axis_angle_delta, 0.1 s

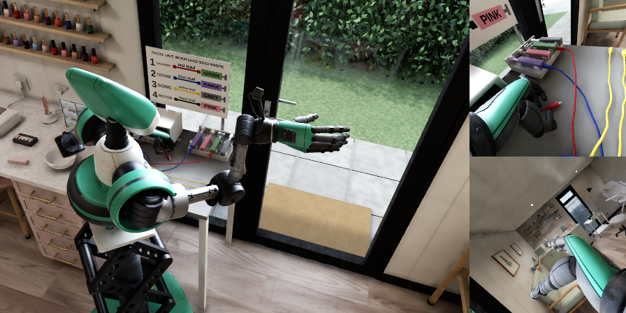R 486 -395 706, 100 0 -5, 1 -98 22, 96, tips 15 -12 123, 21 106 124, 4 106 125, -13 107 122, -28 104 102. L 315 428 29, -1 -38 -93, -100 -3 2, 11, tips 18 -28 106, 17 -66 107, 6 -43 74, -10 -40 66, -21 -39 59. Base. Camera -165 -1000 1294, 40 65 -65, 88 -48 6

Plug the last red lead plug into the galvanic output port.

right position: 0.1 0.0 0.0
left position: 0.6 -0.7 -2.0; rotation: -0.11 0.78 -0.62 1.1; gripper: 0.8; thumb: 0.0 -0.3 -0.1; index: 0.0 0.2 -0.1; middle: 0.0 0.0 0.0; ring: 0.0 0.0 -0.1; little: -0.1 0.0 0.0
base: 0.0 0.0 0.0
